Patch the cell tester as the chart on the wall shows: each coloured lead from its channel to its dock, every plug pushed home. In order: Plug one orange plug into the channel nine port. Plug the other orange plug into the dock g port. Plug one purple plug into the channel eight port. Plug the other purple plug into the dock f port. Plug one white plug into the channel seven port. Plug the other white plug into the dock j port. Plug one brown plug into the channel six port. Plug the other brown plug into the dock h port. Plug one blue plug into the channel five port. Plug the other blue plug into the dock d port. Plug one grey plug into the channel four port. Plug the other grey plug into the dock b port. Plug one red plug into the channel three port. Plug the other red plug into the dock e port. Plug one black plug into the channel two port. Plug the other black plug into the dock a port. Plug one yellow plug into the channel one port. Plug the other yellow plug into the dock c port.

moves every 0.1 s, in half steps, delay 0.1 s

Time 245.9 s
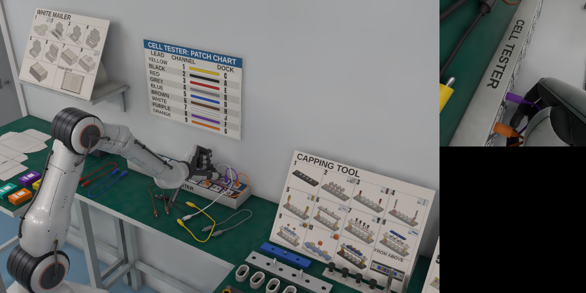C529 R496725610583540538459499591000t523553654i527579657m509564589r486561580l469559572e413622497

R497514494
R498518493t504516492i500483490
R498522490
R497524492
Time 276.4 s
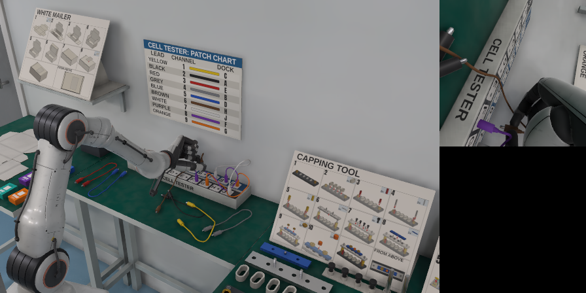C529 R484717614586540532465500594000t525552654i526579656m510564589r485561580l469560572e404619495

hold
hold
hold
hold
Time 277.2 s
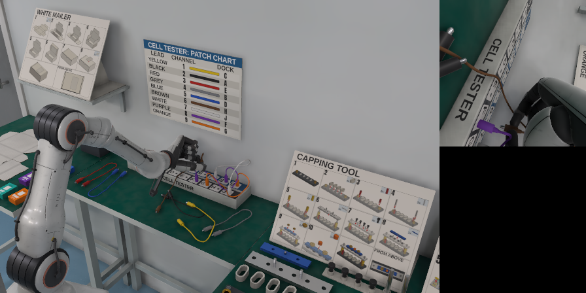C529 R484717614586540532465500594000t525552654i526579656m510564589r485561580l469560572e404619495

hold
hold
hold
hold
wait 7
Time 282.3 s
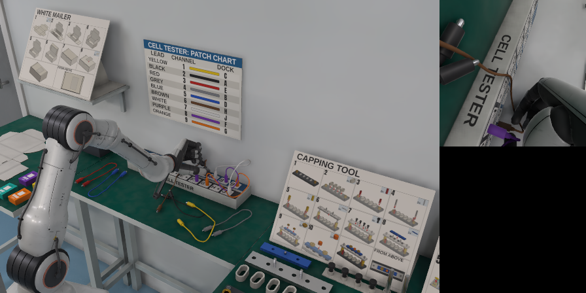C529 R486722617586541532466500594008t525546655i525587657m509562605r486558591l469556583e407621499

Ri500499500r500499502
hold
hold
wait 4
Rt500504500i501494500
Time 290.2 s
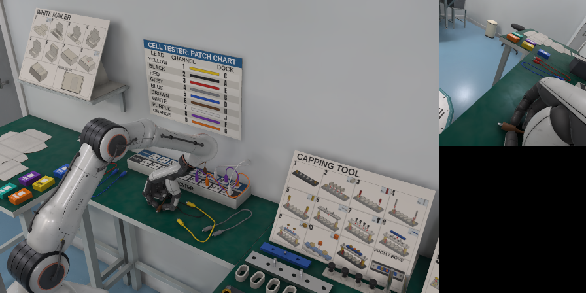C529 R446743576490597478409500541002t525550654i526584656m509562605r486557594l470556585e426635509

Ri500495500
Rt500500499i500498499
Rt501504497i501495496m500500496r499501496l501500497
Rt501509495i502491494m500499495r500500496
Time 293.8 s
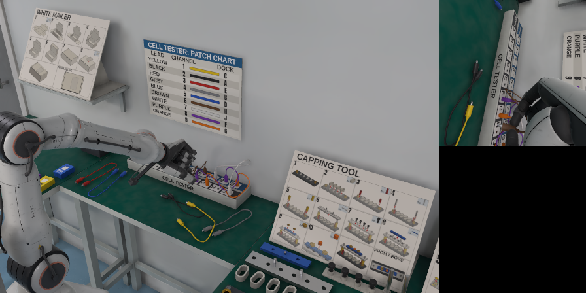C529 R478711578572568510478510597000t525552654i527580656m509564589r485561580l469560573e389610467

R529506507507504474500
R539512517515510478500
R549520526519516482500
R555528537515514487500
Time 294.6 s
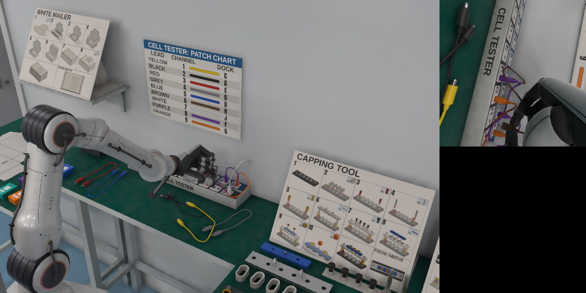C529 R498719590586550506493500600000t526552654i526580656m509564589r485561580l469560573e401615485

R504504504500500500500
hold
R499500499
hold
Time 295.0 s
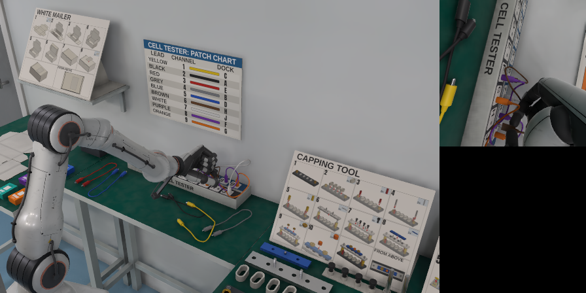C529 R499720591586550506493500600000t525552654i527579657m509564589r485561580l469560573e404616488

R499502499
R498510496
R497518494
R500516497
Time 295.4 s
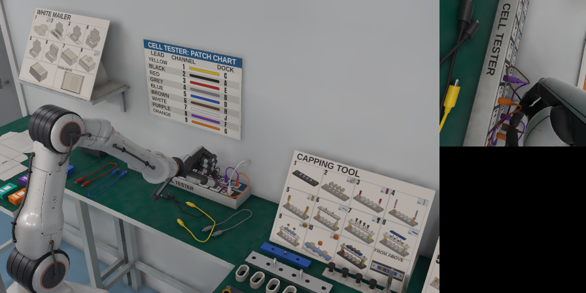C529 R499722591586550506493500600000t525552654i527579657m509564589r485561580l469560573e404616489

R504508501
R512502505
R516498509
R520498511
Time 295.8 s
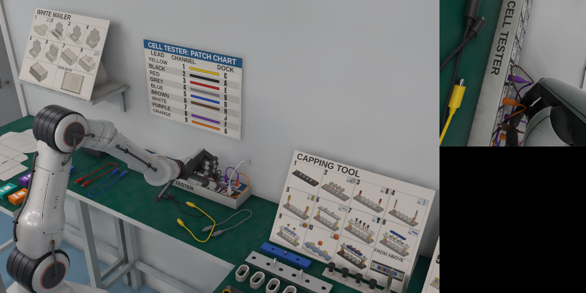C529 R500724592586550506493500600000t525552654i527579657m509564589r485561580l469560573e406617491

R520498511
R512498505
hold
R490498493
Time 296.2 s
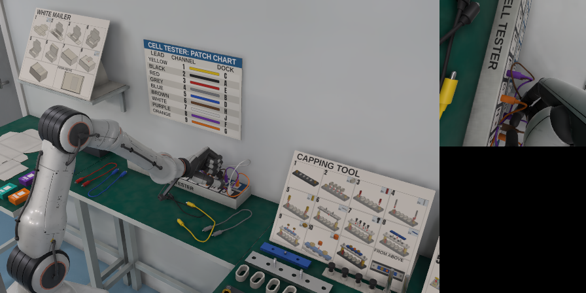C529 R504724594586550506493500600000t525552654i527579657m509564589r485561580l469560573e408619493

R484498488
R487498491
hold
R499504499
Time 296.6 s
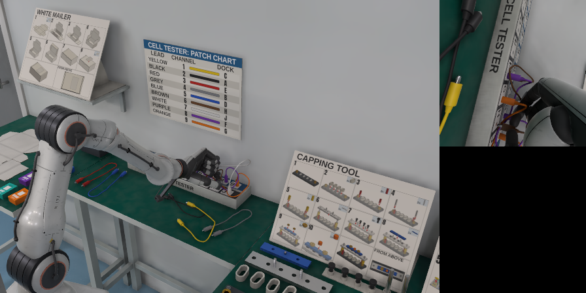C529 R501723592586550507492500600000t525552654i527579657m509564589r485561580l469560573e406618491

R499506499
R497508497
R496508496
hold
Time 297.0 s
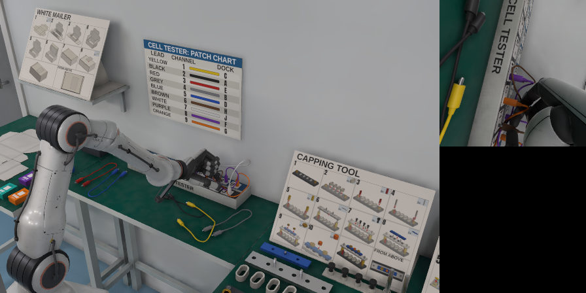C529 R501725592586550507493500600000t524552654i527580657m509564589r485561580l469560573e407618492

hold
hold
R494504495504502501500t502514493i502485492
R488504492507506501500t503515493i503484491
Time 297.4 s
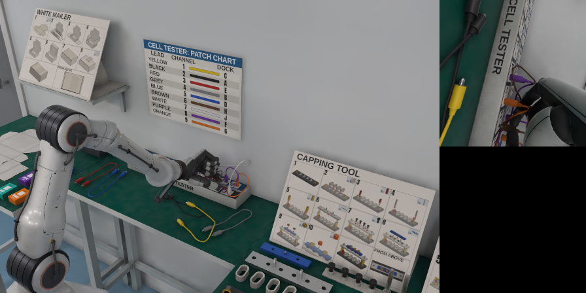C529 R501725592586550507493499600000t524553654i527579657m509564589r485561580l469560573e407618492

R490506493506504500500i503484491
R494510495t503516492i501484491
R497514494
R497516497
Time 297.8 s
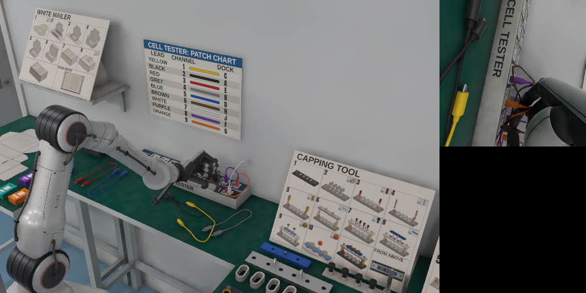C529 R499725591586550507495496600000t522553654i526579656m509564589r485561580l469560573e406618492

R497518497
R498522496
R498522496
R498520496
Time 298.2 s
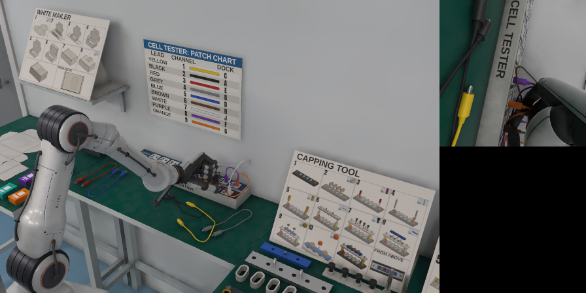C529 R499727591587550507495495600000t521553654i526579656m509564589r485561580l469560573e407619493

hold
hold
R498514496t505514494i503486493m500499501r500500501
R499510499t504506497i501494496m500500503r500500504l501499502
R499506499t503497500i499504499m500497511r501495508l501498506
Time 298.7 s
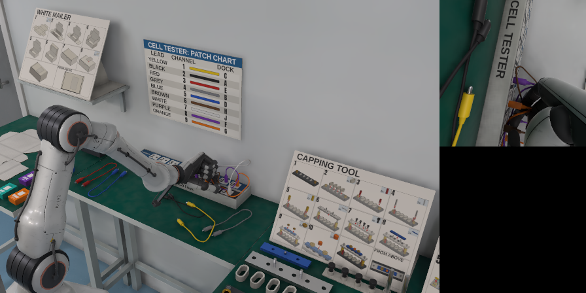C529 R499727591586550507495495600000t521553654i527579656m509564590r485561580l469560573e407619493

R499502499t503494501i498508501m500499510r501495509l501497506
R499498499t503494501i499508501m499499508r500498509
R497488500503502500500t501496501i499506501m499500506l500499502
R484466499510506501500m499501507r500500503l500500502
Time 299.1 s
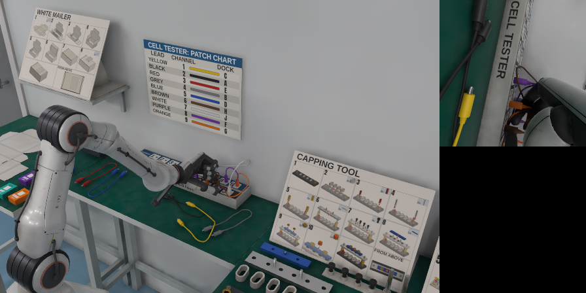C529 R499727591586550506495496600006t525547655i525587656m509562601r486557592l470556579e407619493

R466446496520510505500t499500500m500501506r500500501l500500502
R435442491530518514500m500500502r500500501l500500502
R408448488538526524500i500499500m500500499l500500502
R393458486541530530500i500498500l501500502
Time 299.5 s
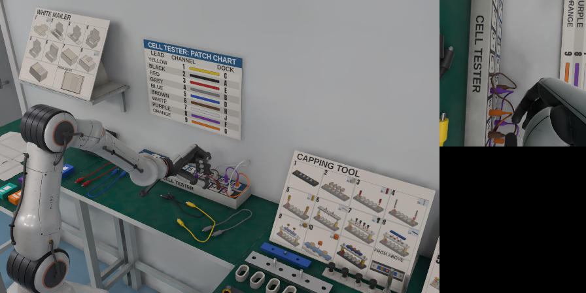C529 R488717590582556508507477597008t524547655i525590657m509562607r486557594l469556582e400615487

R392468484539530531500i500497500l501500502
R395476487538530533500
R395478490537530534500l500499501
R396480491534530537500i500499499
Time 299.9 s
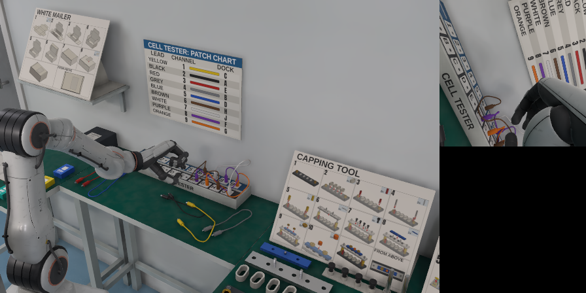C529 R464711588569572511535454582007t524547655i525587657m509562605r486557594l470556584e390611475

R395482493531530540500
R398486501530530541500
R401488507529528543500
R403490514524530544500
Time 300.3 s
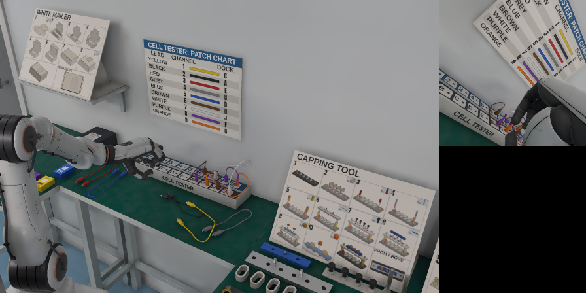C529 R441708587549585518565451558006t524547655i525587657m509562605r486557594l469555585e386610466

R402494521519532547500
R404502536516532547500
R414510549512532546500
R425518561509532544500
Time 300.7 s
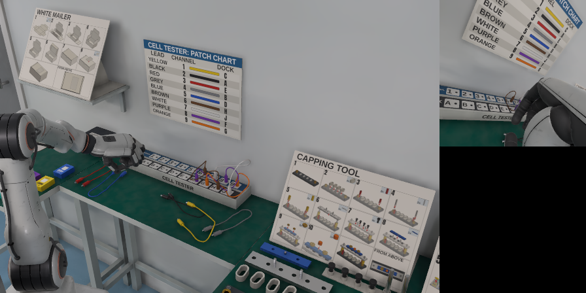C529 R418707593523594525590469532006t524547655i525587657m509562605r486557594l469555585e385610468

R442524569506528538500
R455532575503526532500
R469538578501522525500
R482544579501516517500
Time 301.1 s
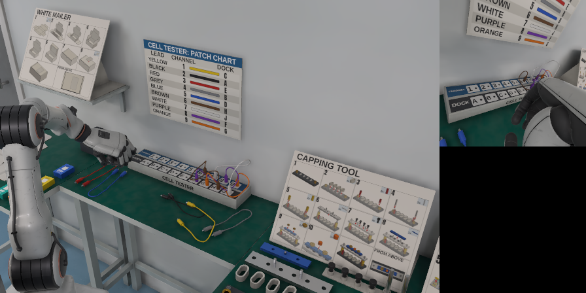C529 R405714608504597525599493510006t524547655i525587657m509562605r486557594l469555585e383613486

R490546573499508510500
R492540558
R497532541501500501500
R501516520
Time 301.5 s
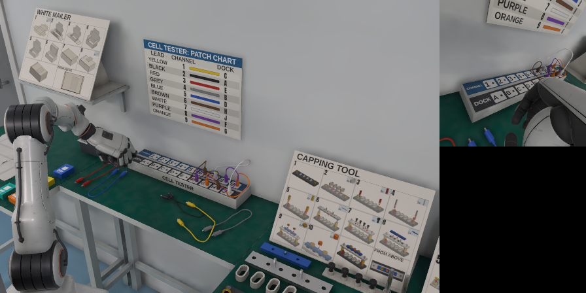C529 R402723621500597523600499504006t524547655i525587657m509562605r486557594l469555585e381621505

hold
R501498499
hold
hold
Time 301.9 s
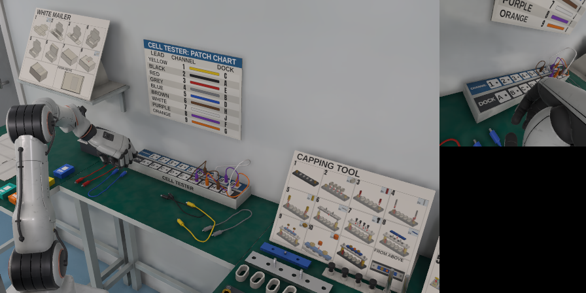C529 R402725624500597524600500504006t524547655i525587657m509562605r486557594l469555585e381623508

hold
hold
R503498497
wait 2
R501496499
hold
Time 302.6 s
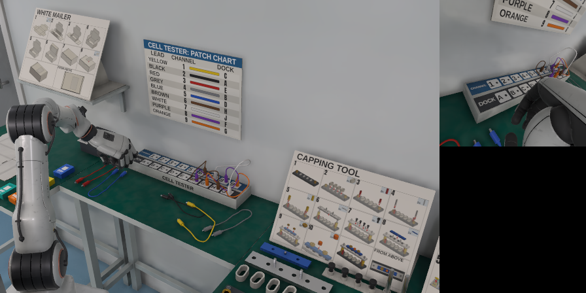C529 R402725624500597524600499504006t524547655i525587657m509562605r486557594l469555585e381623508

R500508503500502500500t500497500i499503500
R500526511500506500500
R501540514499508501500i500502500
R499542513500506500500
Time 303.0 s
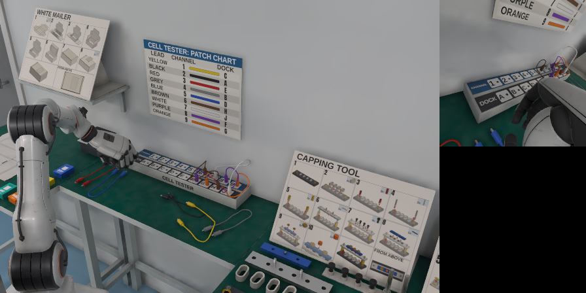C529 R402728626500597524600499502010t524545655i525589657m509562606r486557594l469555585e380624510

R499540507501506501500
R499538504501506501500
R501534501
R501530499
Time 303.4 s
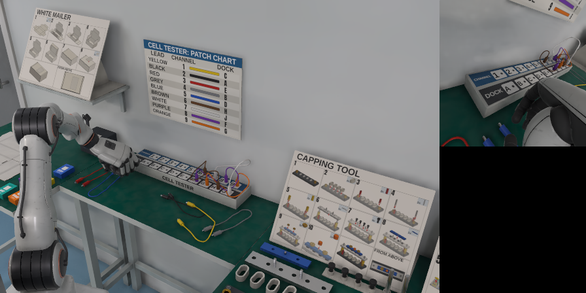C529 R402738628501597524600500497011t524544655i525590657m509562606r486557594l469555585e379629517

R501520499
R501508499
hold
hold
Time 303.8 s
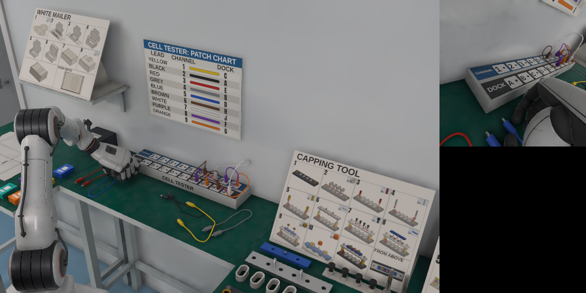C529 R402742628501597524600500497010t524544654i525590656m509562606r486557594l469555585e379631519

hold
R500498497t500506500i500495500
hold
R501498499i500495500
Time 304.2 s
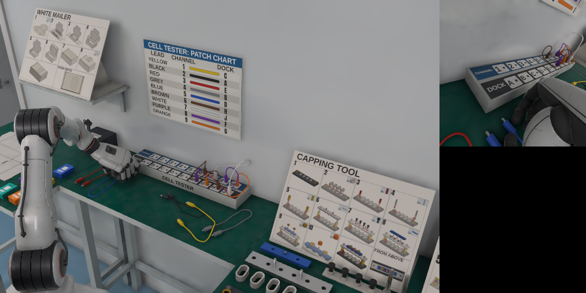C529 R402742628501597524600500497006t524547654i525587657m509562606r486557594l469555585e379630519

Rt500502500i500495500
Rt500502500i500495500
Rt500502500i500495500
Rt501501499i501497499m500500499r500500499
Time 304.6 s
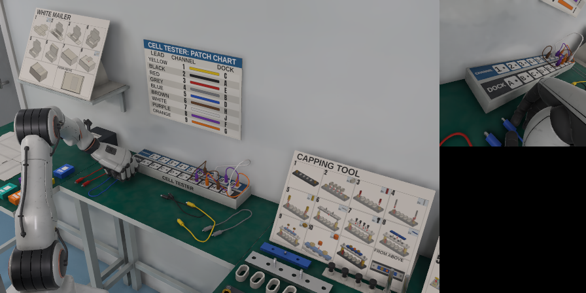C529 R402742628501597524600500497001t524550655i525583657m509562605r486557594l469555585e379630519

Rt501506497i501493496m500500496r500500496l501501497
Rt501510495i502489494m500500495l501501496
Rt501510496i502490495m500500495r500500496l501501496
Ri502491496m500500495r500500496l501501496
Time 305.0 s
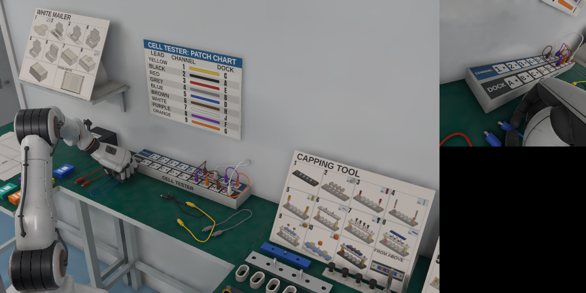C529 R402742628501597524600500497000t524552653i526579655m509562601r486557590l470556581e379631519

Rt502509496m500500496r500500496
R501494499t501510496i501491496m500500496r500501496l500501497
R501488499m500500496r500501496l500501497
R500476497i501490495m500500496r500501496l500501497
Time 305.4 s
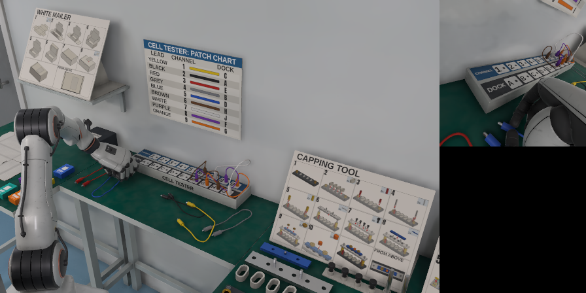C529 R402742628501597524600500497000t524553654i526579656m509562595r486557585l470558577e379630519

R500466497i502490495m500501496r499501496l500501497
R501462499
R503466497m500502498r499502498l500501498
R503480497
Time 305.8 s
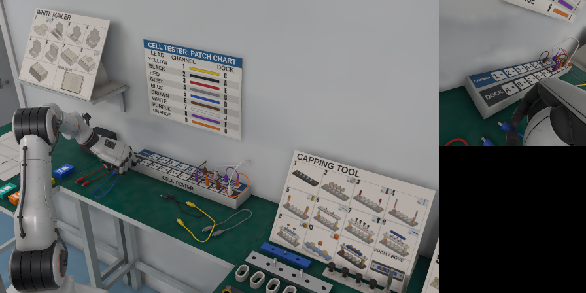C529 R402735628501597524600500497000t524553654i526579656m509563590r486558581l469559573e380629516

hold
R501498499m500500499r500502499
hold
R500494494
R496478475
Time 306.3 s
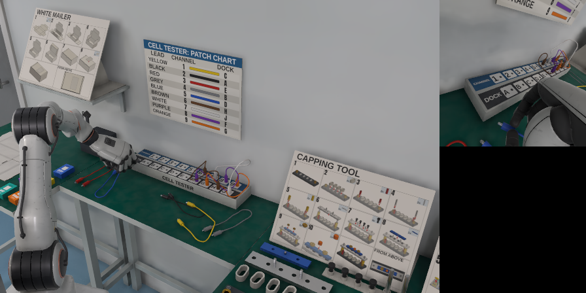C529 R402733628501597524600500497000t524553654i526579656m509564589r486561580l469559572e380628515

R492456452503498500500
R492428438506498500500
R493408434510498501500
R499390445514498502500
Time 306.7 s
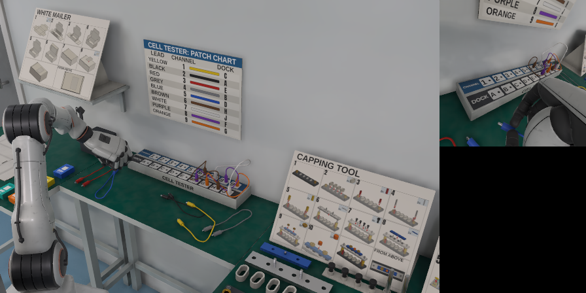C529 R400722618501596528600500498000t524553654i526579656m509564589r486561580l469559572e380621505

R505376459519500504500
R507372471520500505500
R509370476521500503500
R510374477523502502500
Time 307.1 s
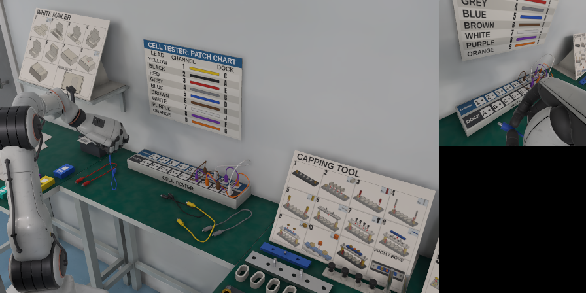C529 R401695611498591542600503499000t524553654i526579656m509564589r486561580l469559572e383612482

R512372475524502503500
R513376471524502503500
R521380462523502502500
R540414442517502494500
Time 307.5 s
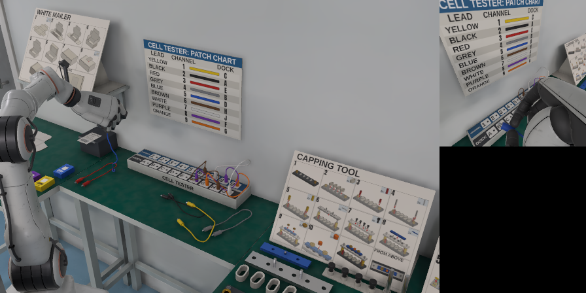C529 R403670607496582557600505498000t524553654i526579656m509564589r486561580l469559572e385610464

R561448425509500481500
R565488432497492465500
R565518451488484451500
R553542478479480446500
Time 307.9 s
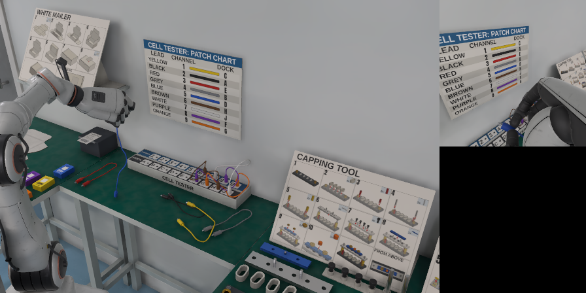C529 R416658593508579561599487503000t524553654i526579656m509564589r486561580l469559572e386612446

R543550501475480447500
R534554513472478447500
R530554517473476450500
R529556519471474452500
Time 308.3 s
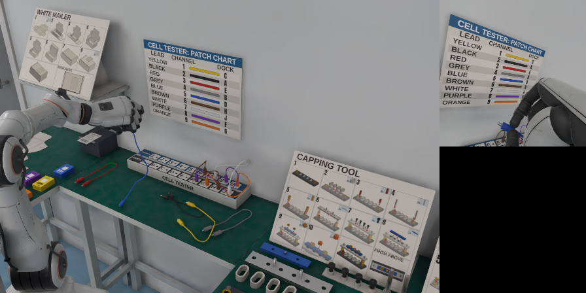C529 R427669592531582549584453525000t524553654i526579656m509564589r486561580l469559572e386612446

R528556517470474453500
R526554516470472453500
R528554517467470453500
R528556517467472456500
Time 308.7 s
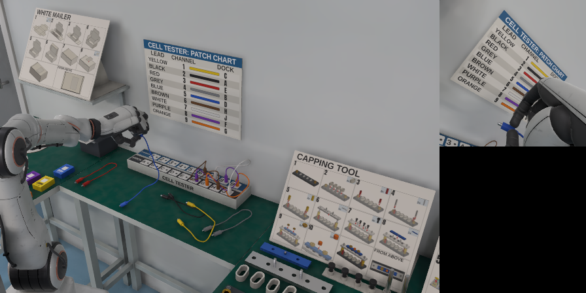C529 R434680596550577538556437554000t524553654i526579656m509564589r486561580l469559572e385611452

R528556517466472457500
R530558517466470457500
R532558516466470460500
R532560516463468460500
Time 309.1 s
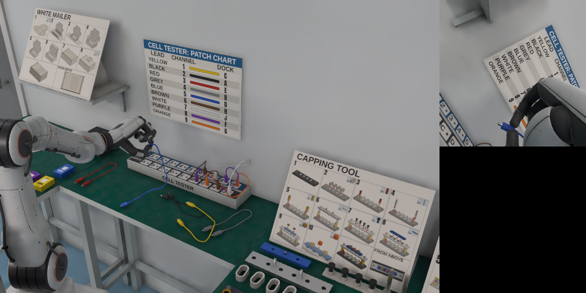C529 R441691599567568531522442579000t524553654i526579656m509564589r486561580l469559572e385610461

R535562516460468460500
R539562520463470463500
R546562524462470465500
R561562532460468463500
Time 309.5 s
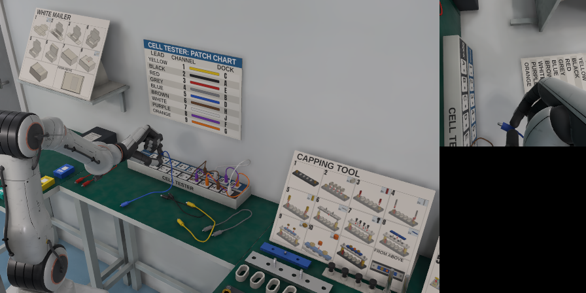C529 R450704604578555530488467594000t524553654i526579656m509564589r486561580l469559572e387611472

R572556540465470465500
R581552545472478471500
R583544549479486481500
R568532541490494490500
